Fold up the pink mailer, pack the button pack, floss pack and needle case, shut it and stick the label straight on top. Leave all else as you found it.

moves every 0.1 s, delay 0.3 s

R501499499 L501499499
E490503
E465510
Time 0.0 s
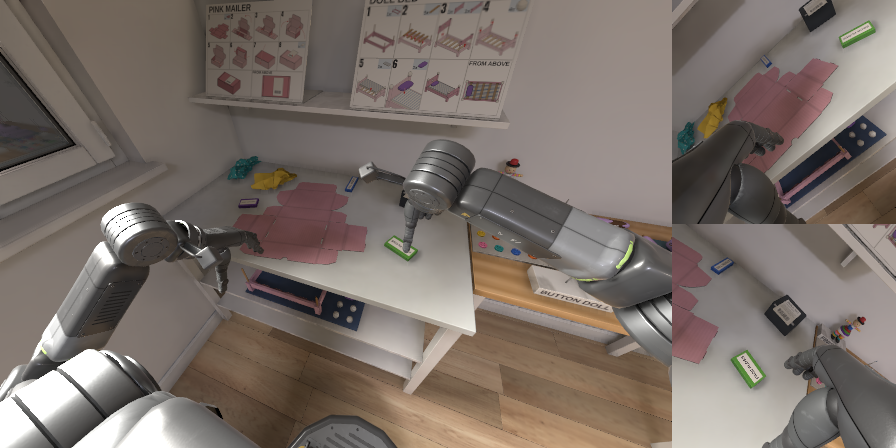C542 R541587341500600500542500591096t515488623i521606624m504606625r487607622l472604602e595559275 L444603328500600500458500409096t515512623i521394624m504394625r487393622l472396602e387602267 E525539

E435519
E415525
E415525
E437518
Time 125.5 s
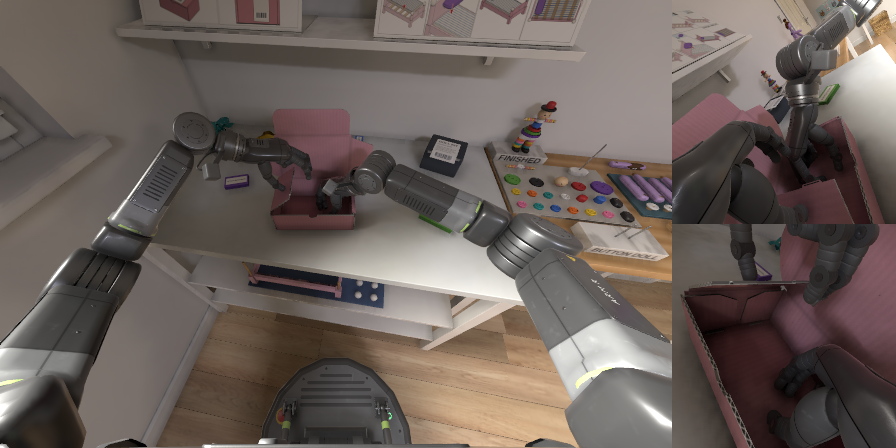C553 R495623357481597488443499582023t517530623i524570626m507567622r490541565l479539558e583581299 L470592357536593509409537479058t516489624i524416625m506416626r490460566l479461560e399585286 E500546

L442503500
L444505500499500502500t499501500
L449516500e486493489
L459527500
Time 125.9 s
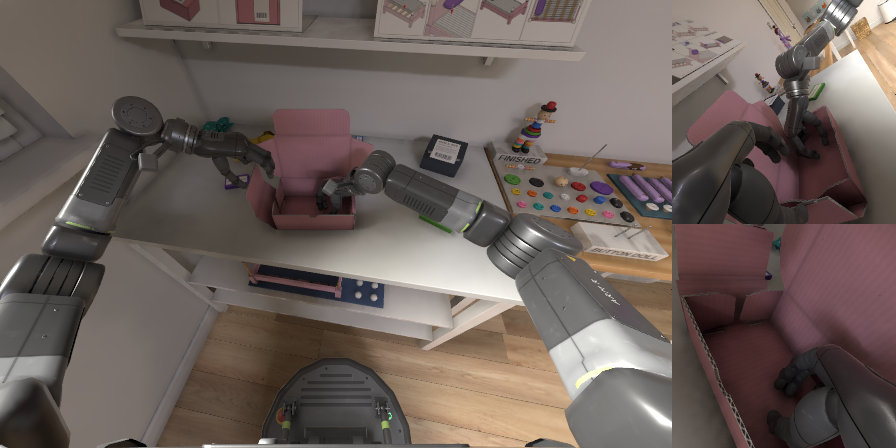C553 R495623357481598488443499582023t517530623i524570626m507567623r490541565l479539558e583581299 L449590354532594507408533480059t516490624i524416625m506416626r490460566l479461560e392582281 E500546

L481538500501501496500
L504540500504501490500
L524531501506502485500
L534518501507502483500
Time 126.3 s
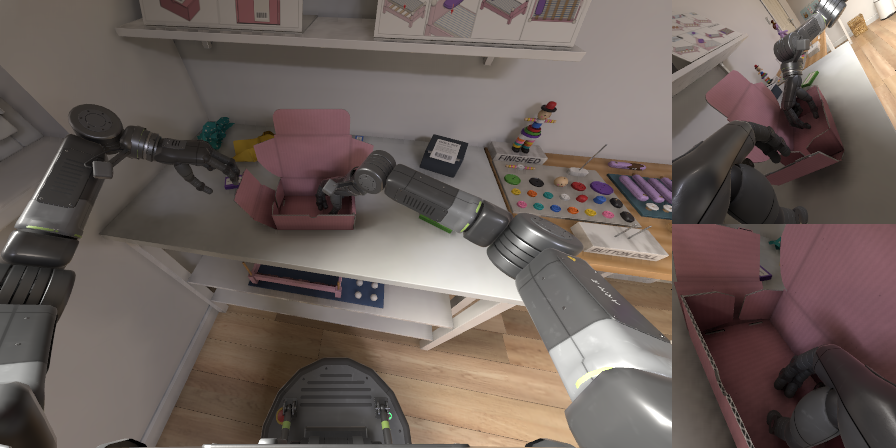C553 R495623357481598488443499582023t517530623i524570626m507567622r490541565l479539558e583581299 L428596354531595507407532480060t515490624i524416625m506416626r490460566l479461560e387580277 E500546

L539510502506503483500m500500499
L539505502504504484500
L535501503502506488500
L531499503501507493500
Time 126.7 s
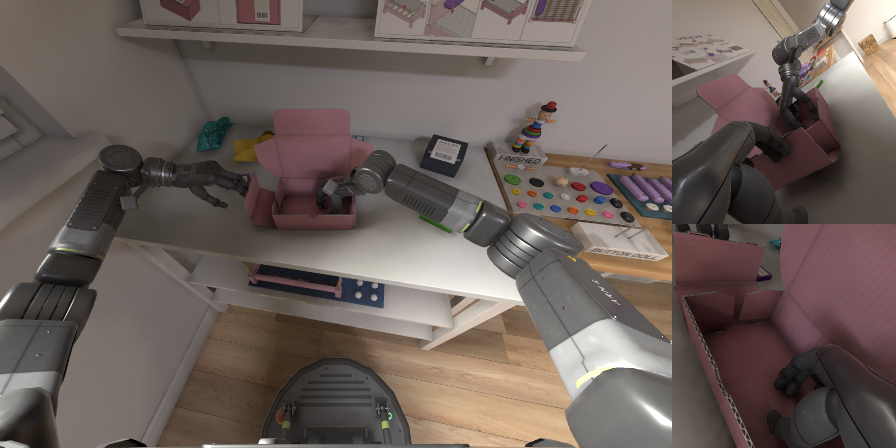C553 R495623357481598488443499582024t517530623i524570626m507567622r490541565l479539558e584581299 L435608354549586513415550485060t515490624i524416625m506416626r490460566l479461560e391590273 E500546

L530497502
L530495501
L531494500499500503500i500497500e504500504
L531494500499500506500
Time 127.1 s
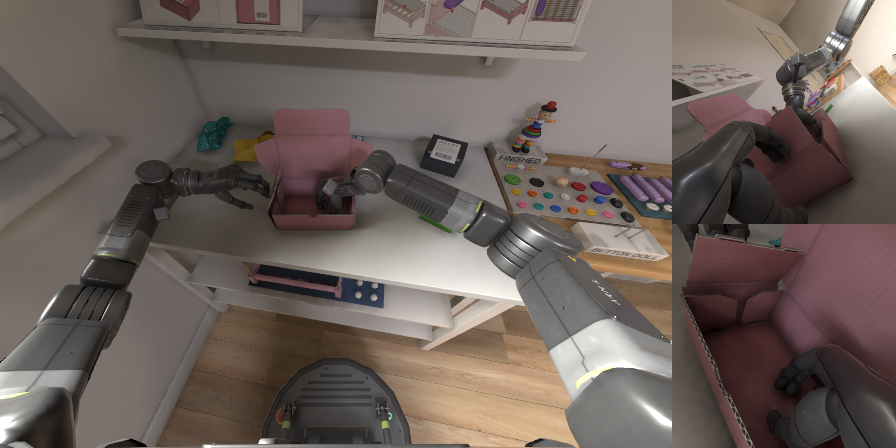C553 R495623357481598488443499582024t517530623i524570626m507567622r490541565l479539558e583581299 L451609355565575511425566495059t515491624i524417625m506416625r490460566l479461560e400597277 E500546

L524497502501499507500
L516500503503498506500i500499500
L508502503
L504501501501499501500
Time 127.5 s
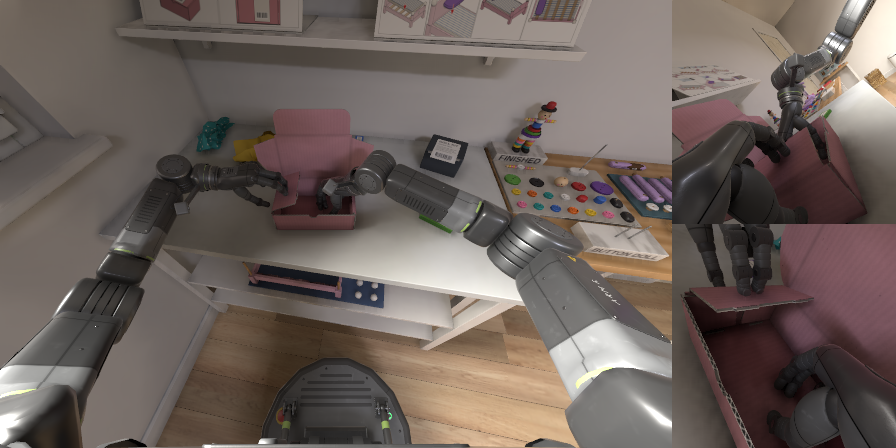C553 R495623357481598488443499582024t517530623i524570626m507567622r490541565l479539558e583581299 L461607355562578510422563494060t515491624i524416625m506416625r490460566l479461560e402597279 E500546

L502501501
Lt499497501
Li500501501
L502502501500500503500t499499500i500506500m500505500
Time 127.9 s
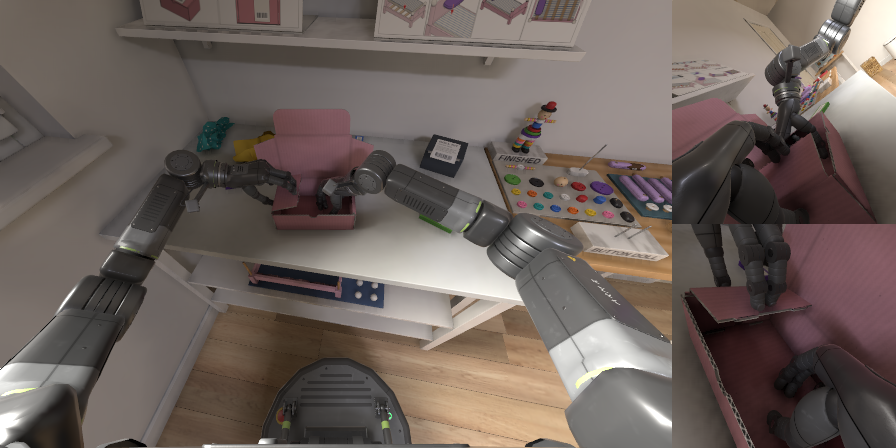C553 R495623357481598488443499582024t517530623i524570626m507567623r490541565l479539558e583581299 L465607356558581513419559495063t516493624i524415625m506416625r490460566l479461560e402597279 E500546

L504503501499500509500t500501500i500512500m500511501
L504504501499500513500m500511501
L504504501499500514500i500512500m500512500
L503505501499500515500i500512500m500513499
